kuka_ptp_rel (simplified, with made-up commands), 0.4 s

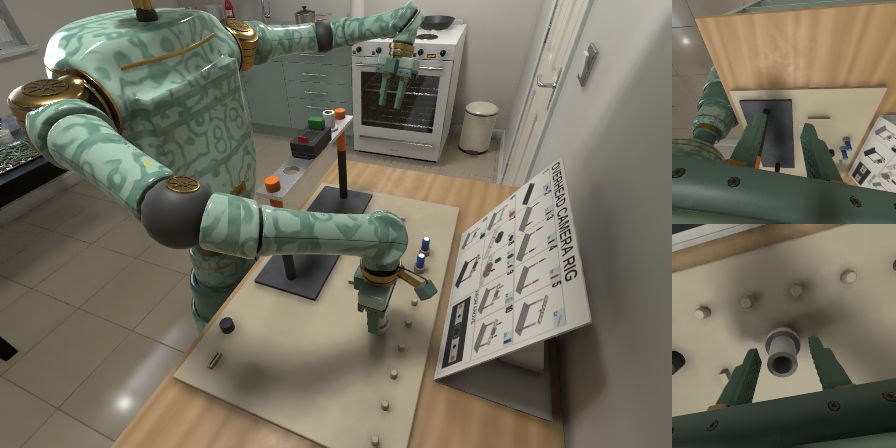R joints 84 20 -104 58 -112 82 15, 573 -170 61, 0 0 -100, 0 -100 0, 54. L joints 69 72 -54 92 147 -125 139, 424 406 255, -9 -33 -94, 96 -28 1, 40. Torso joints 400. Base. Camera 677 -558 632, -33 69 -64, 92 38 -5

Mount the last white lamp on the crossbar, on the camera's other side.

R: PTP_REL {A1 0.04, A2 -0.10, A3 0.00, A4 -0.17, A5 0.04, A6 0.11, A7 -0.17}
R: GRIP(15.9)
